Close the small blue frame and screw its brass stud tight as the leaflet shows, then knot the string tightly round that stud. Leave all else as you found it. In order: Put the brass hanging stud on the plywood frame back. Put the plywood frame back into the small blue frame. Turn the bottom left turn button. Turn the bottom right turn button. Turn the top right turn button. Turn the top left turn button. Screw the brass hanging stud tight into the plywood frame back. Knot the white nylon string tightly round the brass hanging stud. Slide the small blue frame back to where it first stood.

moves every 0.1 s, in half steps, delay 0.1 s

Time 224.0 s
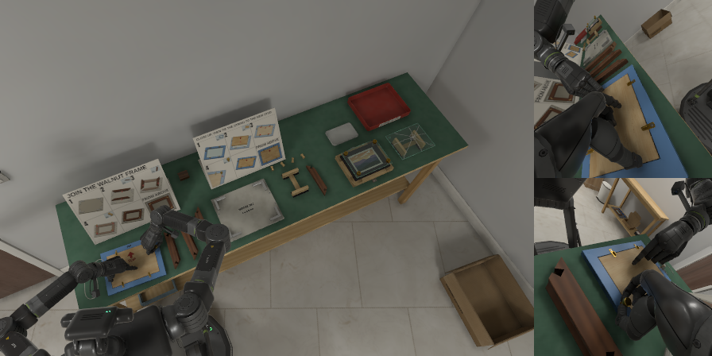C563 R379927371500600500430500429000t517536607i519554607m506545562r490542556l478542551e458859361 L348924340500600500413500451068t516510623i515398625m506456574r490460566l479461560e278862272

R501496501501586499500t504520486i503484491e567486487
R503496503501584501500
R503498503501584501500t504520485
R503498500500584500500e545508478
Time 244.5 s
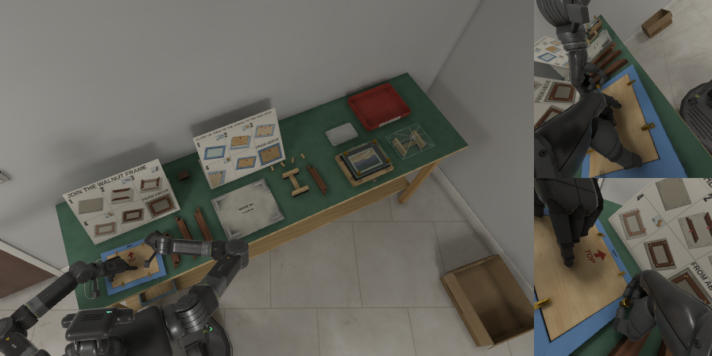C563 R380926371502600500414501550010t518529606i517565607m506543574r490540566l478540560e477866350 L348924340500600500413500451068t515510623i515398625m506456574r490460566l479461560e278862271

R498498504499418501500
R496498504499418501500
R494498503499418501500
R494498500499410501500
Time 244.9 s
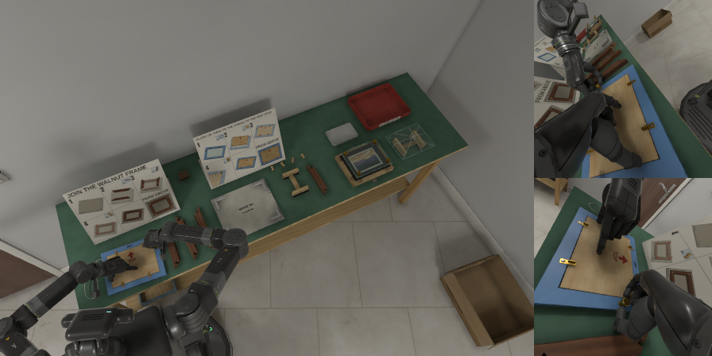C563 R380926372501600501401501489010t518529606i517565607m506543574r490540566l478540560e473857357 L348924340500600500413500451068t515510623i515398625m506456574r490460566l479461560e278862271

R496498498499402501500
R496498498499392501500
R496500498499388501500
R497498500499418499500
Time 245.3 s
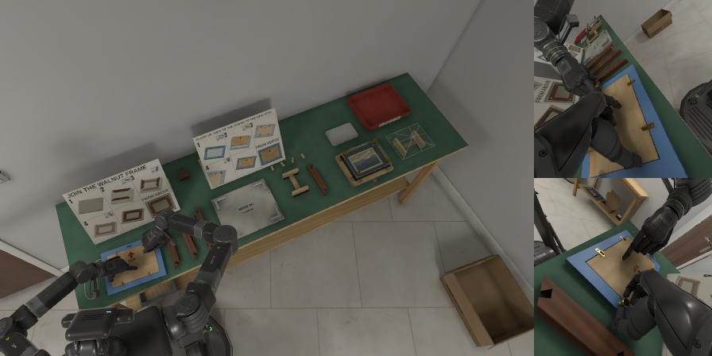C563 R379926371500600501429500430010t518529606i517565607m506544574r490540566l478540560e459859361 L348924340500600500413500451068t516510623i515398625m506456574r490460566l479461560e278862271

R497498500499460499500 Li499511502
hold
hold
hold
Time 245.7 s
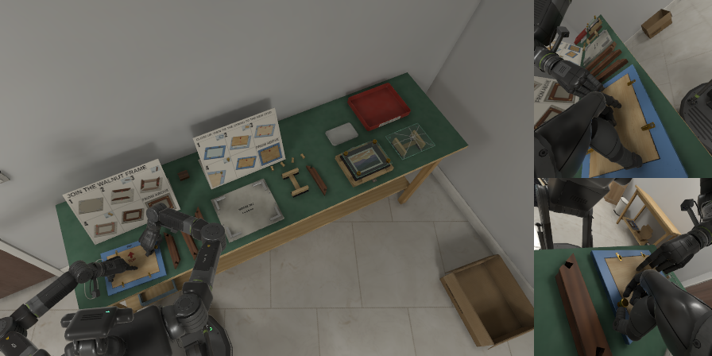C563 R379926371500600500450500413010t518529606i517565607m506544574r490540566l478540560e454859361 L348924340500600500413500451068t516510623i515398625m506456574r490460566l479461560e278862272

hold
R499502501
R499506501
hold
hold
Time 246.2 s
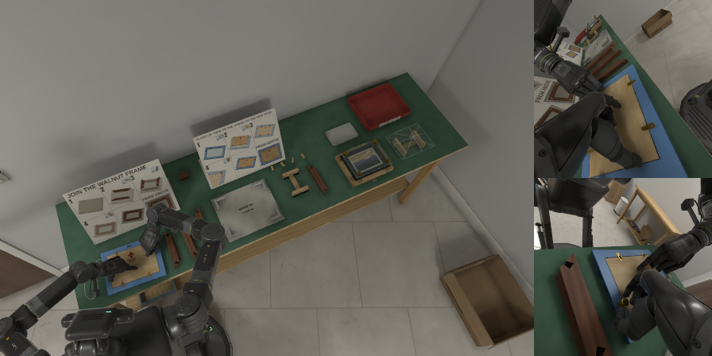C563 R379926371500600500450500414010t518529606i517565607m506544574r490540566l478540560e454859361 L348924340500600500413500451068t516510623i515398625m506456574r490460566l479461560e278862271

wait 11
R500502500t500504500i501496500
R500504500
Rt500504500i501495500
R497502500t500498500i500495501
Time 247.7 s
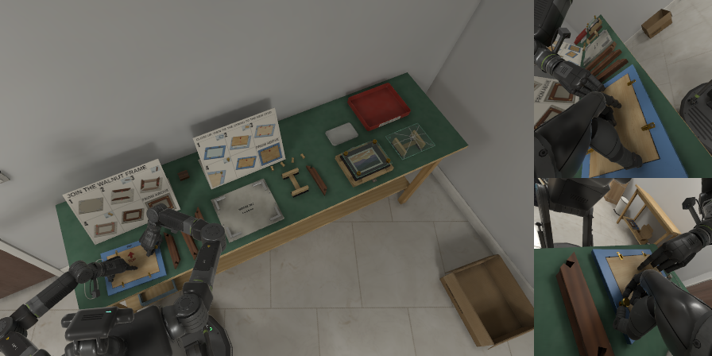C563 R379927371500600500450500414007t518531607i518562607m506544574r490540566l478540560e454859361 L348924340500600500413500451068t516510623i515398625m506456574r490460566l479461560e278862271

hold
Rt500502499i500498499
Rt501510495i502492494m500500498r500500498l501500498
Rt501513494i502489493m500500497r500500497
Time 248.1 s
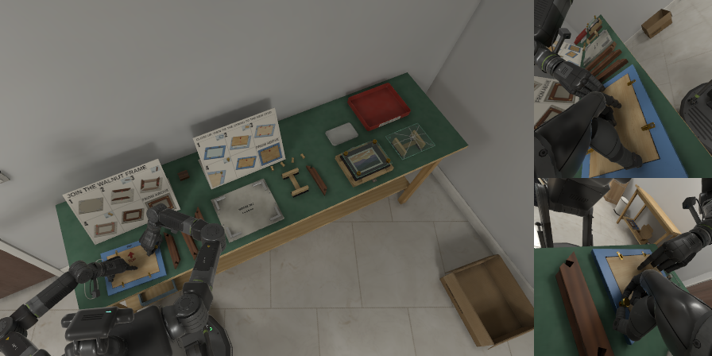C563 R379927371500600500450500414006t518530607i518558608m506543574r490540566l478540560e454859361 L348924340500600500413500451068t516510623i515398624m506456574r490460566l479461560e278862271

Ri502490494m500500497r500500497l501500497 Li498511502
Rt501513494i502489494m500500497r500500497
Rt501514494i502489494m500500497r500500497l501500498
Rt502515493i503488493m500500497r500500497l500500498
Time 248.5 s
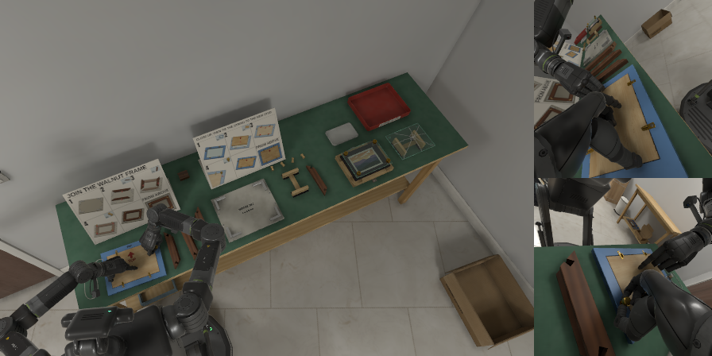C563 R379928371500600500450500414001t518534605i519556606m506544569r490540562l479540557e453859361 L348924340500600500413500451068t516510623i515398625m506456574r490460566l479461560e278862271

Rt502516491i502487492m500500497r500500497l500500498
Rt502516490m500500497l500500498
Rt502512492i502491494m500500497r500501497l500501498
Rt501511494i501491496m500500497l500501498
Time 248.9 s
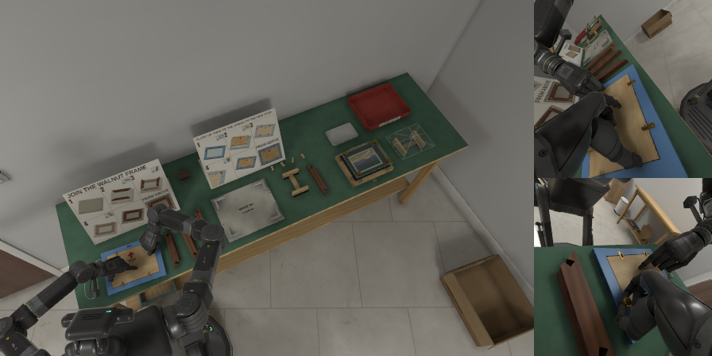C563 R379928371500600500450500414000t517535606i519554606m506544565r490540559l479540554e453859361 L348924340500600500413500451068t516510623i515398625m506456574r490460566l479461560e278862271

Rt501508496i501494498m500501498l500501498
Rr500501499
R497496500501504499500i501494497l500501499
R497496500501526499500t501511494i501492496r499502499e527492500
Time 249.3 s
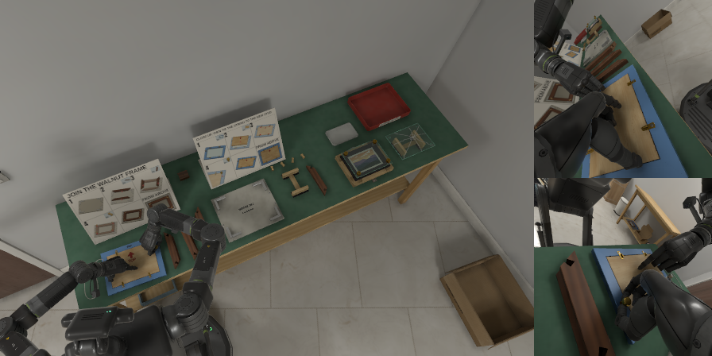C563 R379928371500600500450500414000t517535607i520554607m506545562r490541556l478541551e453859361 L348924340500600500413500451068t516510623i515398625m506456574r490460566l479461560e278862271

R499496501501552499500t502513493i502490495
R499494501501568501500t502515492i502489494
R499494501501572501500t504517490i503488492
R500494503500572500500t504518489i503487491
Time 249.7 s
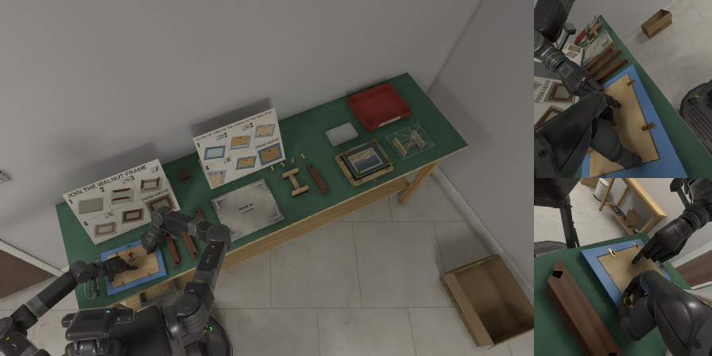C563 R379928371500600500428500431000t515535607i519553607m506545562r490543556l478542551e461859360 L348924340500600500413500451068t516510623i515398624m506456574r490460566l479461560e278862271

R500496503500572500500t505518488i503486490e553486490
R500496503500572500500
R500494503501568499500
R499494501501546499500
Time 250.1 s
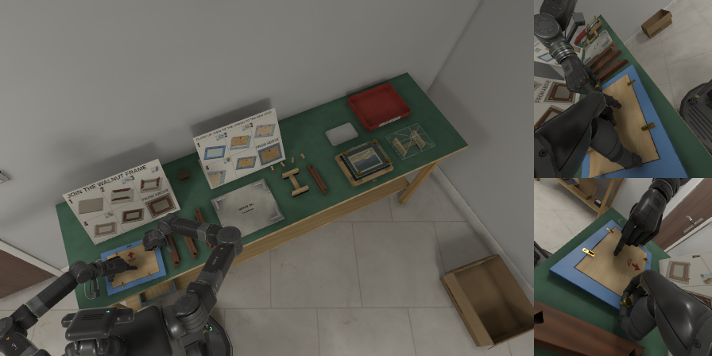C563 R379928371500600500403500477000t514536606i519553606m506545562r490543556l478542551e473857357 L348924340500600500413500451068t516510623i515398624m506456574r490460566l479461560e278862271

hold
hold
hold
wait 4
R500494500500526500500
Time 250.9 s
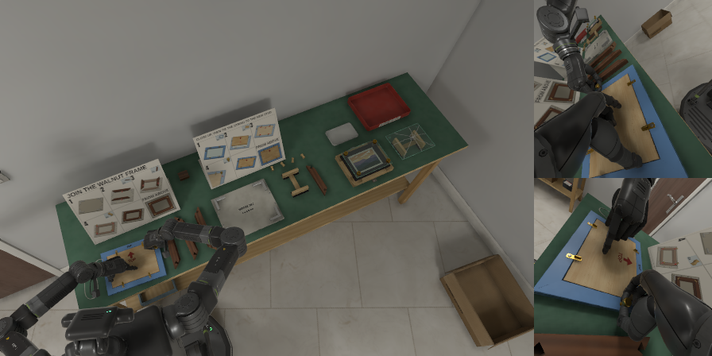C563 R379928372500600500400500491000t514536606i519553606m506545562r490543556l478542551e474857357 L348924340500600500413500451068t516510623i515398624m506456574r490460566l479461560e278862271

R501494501500550500500
R501494501501564499500
R500494500501562499500
R500494500501542499500
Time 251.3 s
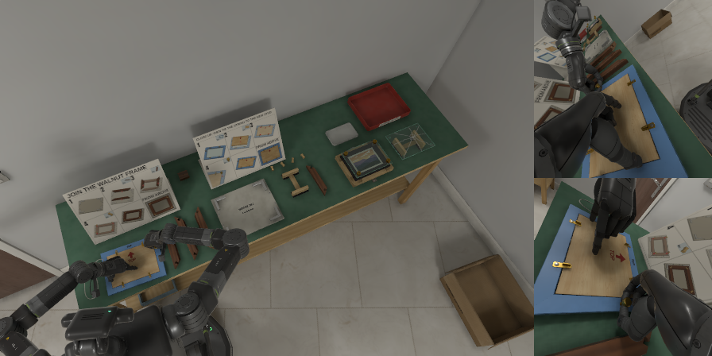C563 R379928372500600500402500521000t514536606i519553606m506545562r490543556l478542551e477859354 L348924340500600500413500451068t516510623i515398624m506456574r490460566l479461560e278862271

hold
Li499511502
hold
hold
hold
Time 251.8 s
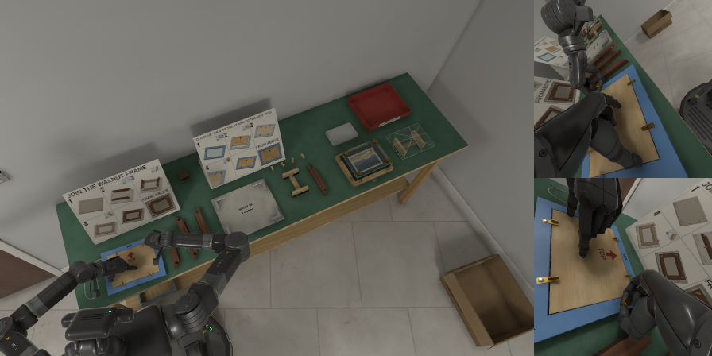C563 R379928372500600500406500534000t514536606i519553607m506545562r490543556l478542551e478861353 L348924340500600500413500451068t516510623i515398624m506456574r490460566l479461560e278862271

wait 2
R500494500499526499500
R500494500499550499500
R500494500500564500500
R500494500501562499500
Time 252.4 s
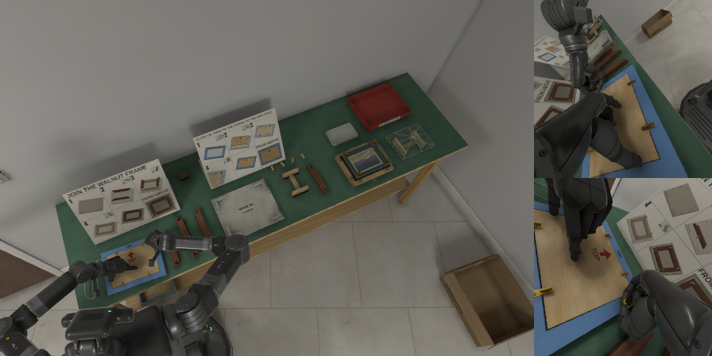C563 R380928372500600499414500552000t514536606i519553606m506545562r490543556l478542551e478863352 L348924340500600500413500451068t516510623i515398624m506456574r490460566l479461560e278862271

R500494500501544499500
hold
hold
Rt508518489
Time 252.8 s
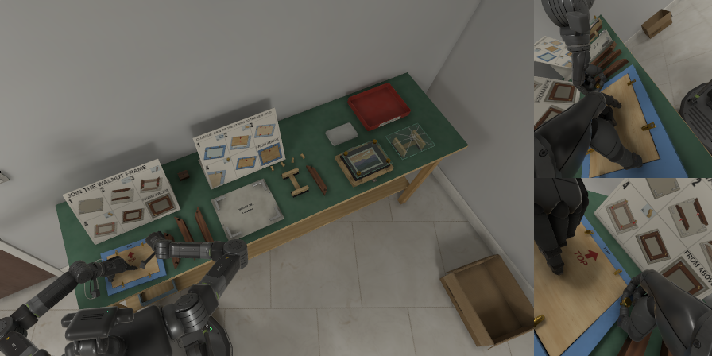C563 R380928372500600500429499571000t513536606i519553607m506545562r490543556l478542551e476869349 L348924340500600500413500451068t516510623i516398624m506456574r490460566l479461560e278862271

hold
hold
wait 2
R499494499499526499500 Li498511502
R500494497499550499500
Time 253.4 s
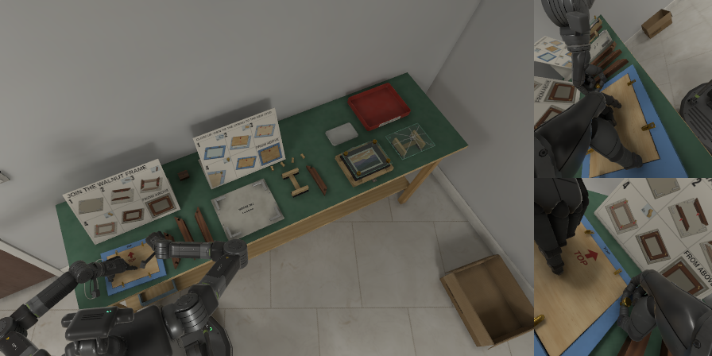C563 R380928372500600500430500571000t514536606i519553607m506545562r490543556l478542551e476869349 L348924340500600500413500451068t516510623i515398624m506456574r490460566l479461560e278862271

R500494497499564499500e462536488
R500494497499566499500
R500494497499566499500
R500494497500566497500
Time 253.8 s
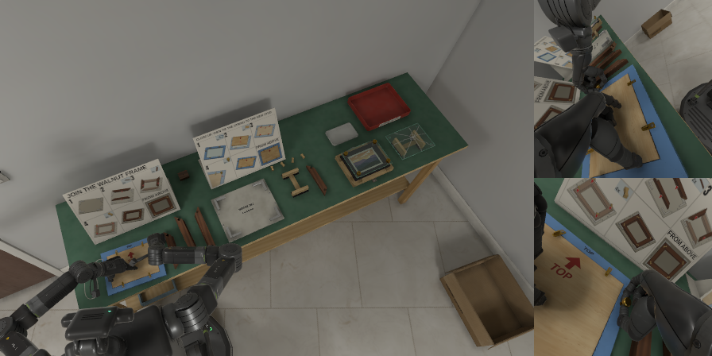C563 R380928372500600500463500593000t514536606i519554607m506545562r490543556l478542551e470875346 L348924340500600500413500451068t516510623i515398624m506456574r490460566l479461560e278862271

R499494496500568497500e438534489
R497494497499564499500
R497494497499544499500
hold
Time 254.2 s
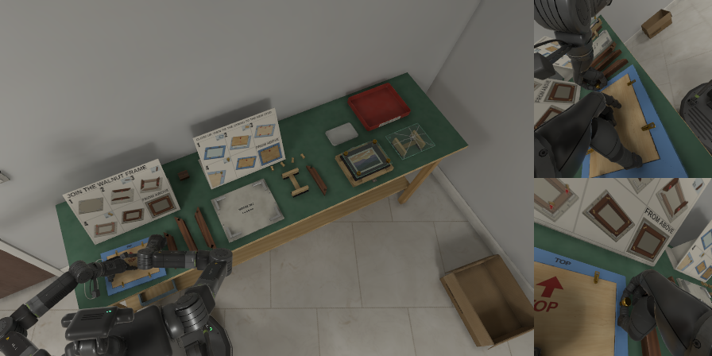C563 R380928372499600500504500600000t513536606i519553607m506545562r490543556l478542551e460882344 L348924340500600500413500451068t516510623i515398624m506456574r490460566l479461560e278862271

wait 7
R496492498t507514492i502489493
Rt503505498i501496498
Rt500499500i500501500
Rt500498500
Rt500497500i499502500
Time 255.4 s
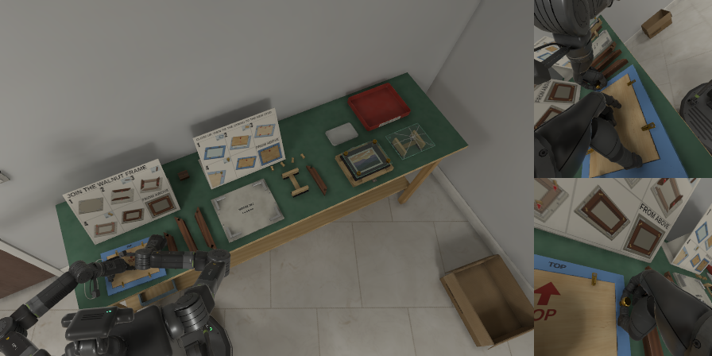C563 R380928371500600500509500600000t513537607i520554607m506545562r490543556l478542551e457883343 L348924340500600500413500451068t516510623i515398624m506456574r490460566l479461560e278862271

Rt501497500i500503500
Rt501495499i499506499m500499502r500499501l500499501
Rt503493501i499509499m500499506r500499502l500500503
Rt503497500i498508498m500498507r500500505l500499504
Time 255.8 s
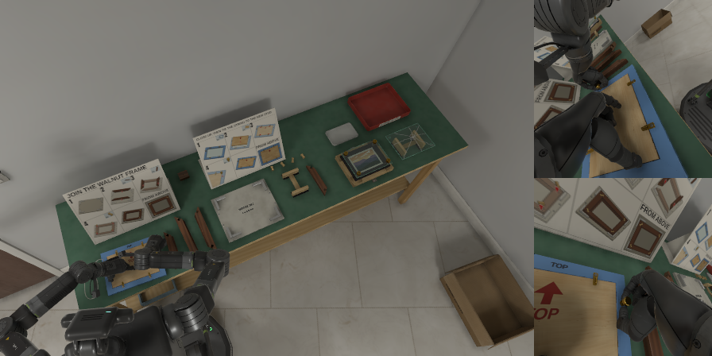C563 R380927371500600499509501600005t513532606i519559608m506545563r490542556l478542551e457883343 L348924340500600500413500451068t516510623i515398624m506456574r490460566l479461560e278862271

Rt503500500i499504500m500499507r500499504l501497504
R500502500500496500500i500500501m500500506r500499506l501498505
R500502500500476500500r500499505
R499502501500452500500r500499504
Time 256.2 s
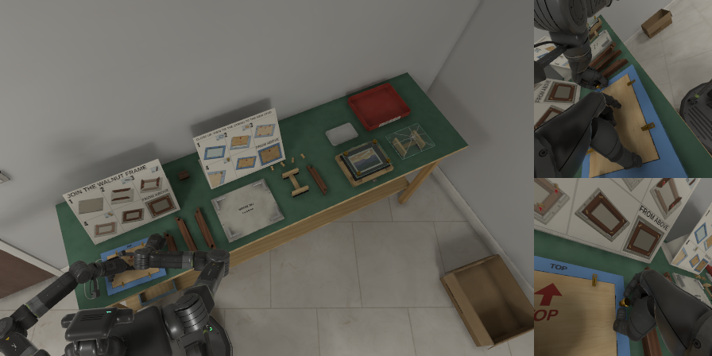C563 R380927371500600500508500600011t517529607i517566607m506543572r490541562l478539557e457883343 L348924340500600500413500451068t516510623i515398624m506456574r490460566l479461560e278862271

R500500503500438500500i500499500r500500502l501500501 Li499511503
R500500503500440500500l501500501
R500500503500460500500
R499500501
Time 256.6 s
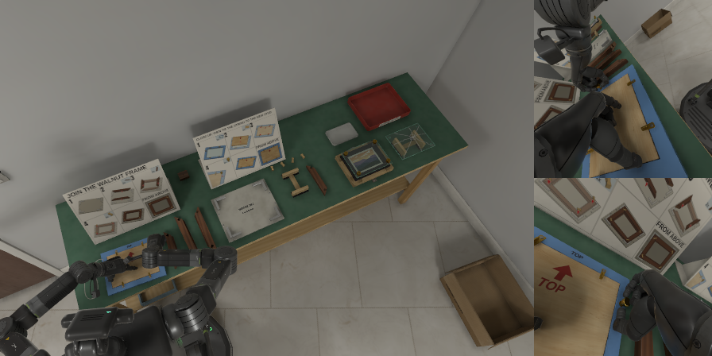C563 R380927371500600500473500596010t517529607i518565608m506543574r490540566l479539559e466878345 L348924340500600500413500451068t516510623i515398625m506456574r490460566l479461560e278862271

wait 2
Li499510502
Li499509502
Li500509502
hold
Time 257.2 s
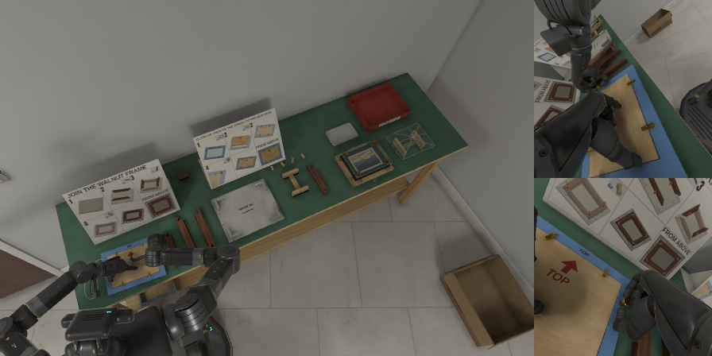C563 R380927371500600500466500594010t517529607i518565608m506543574r490540566l479539559e468877346 L348924340500600500413500451068t516510623i515398625m506456574r490460566l479461560e278862271

hold
hold
hold
hold
hold
hold
hold
hold
hold
hold
hold
hold
hold
Li499510502
hold
hold
hold
hold
Li499511502
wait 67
Li498511502
hold
hold
hold
hold
Li499511502
hold
hold
hold
hold
hold
hold
hold
Li500511503
hold
hold
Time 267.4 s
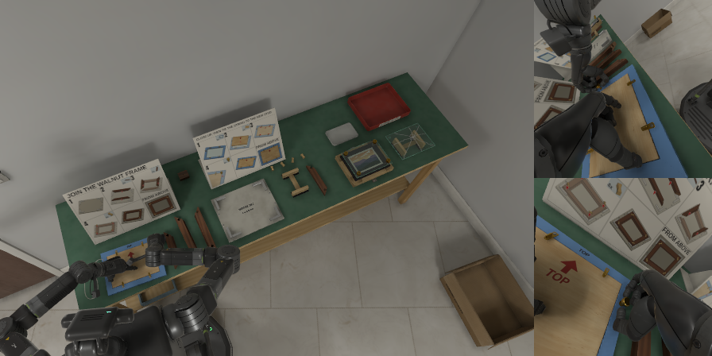C563 R380927371500600500466500594010t517529607i518565608m506543574r490540566l479539559e468877346 L348924340500600500413500451068t516510623i515398624m506456574r490460566l479461560e278862271

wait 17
Li499510502
hold
hold
hold
Li499511502
hold
hold
hold
hold
hold
hold
hold
hold
hold
hold
hold
hold
R499500501500492500500e507490507
R497500503500460500500e529468514
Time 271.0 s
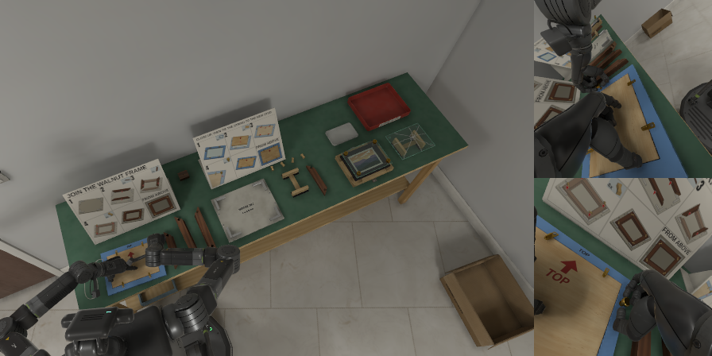C563 R380927371500600500466500594010t517529607i518565608m506543574r490540566l479539559e468877346 L348924340500600500413500451068t516510623i515398625m506456574r490460566l479461560e278862271

R497500503499422499500
R499500501499400499500m500501501
R499500501499394501500
R499500501499400501500e523428536
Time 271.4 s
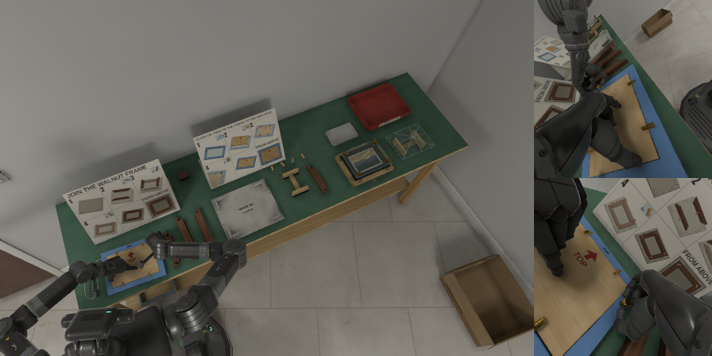C563 R380927371501600500419501559010t517529607i518565608m506544573r490540566l479539559e476866351 L348924340500600500413500451068t516510623i515398625m506456574r490460566l479461560e278862271

R497500503499410501500
R496500504499430501500e492446532
R497500503499462501500m500500502
R499500501499486501500
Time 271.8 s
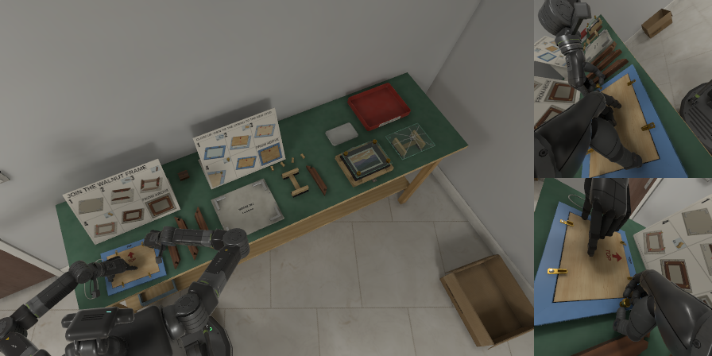C563 R379927371501600500401501517010t517529607i518565608m506544574r490540566l479539559e477857356 L348924340500600500413500451068t516510623i515398625m506456574r490460566l479461560e278862271

hold
R499500501500500500500m499500500
hold
hold
